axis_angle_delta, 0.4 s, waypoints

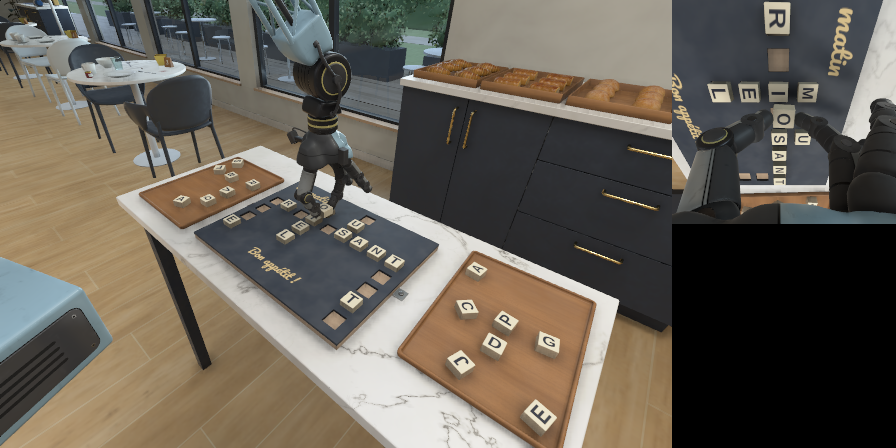R 657 -149 74, 0 -1 -100, 92 -39 0, 27, tips 0 -27 176, 30 115 165, 0 24 178, -30 118 163. Camera 58 -404 485, 76 29 -58, 36 -93 1

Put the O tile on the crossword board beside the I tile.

position: 1.7 6.6 -1.3; rotation: 0.11 -0.11 0.99 2.7; gripper: 1.2; thumb: 0.0 0.1 0.0; index: 0.0 0.0 0.0; middle: 0.0 -0.3 -0.1; ring: 0.0 0.0 0.0
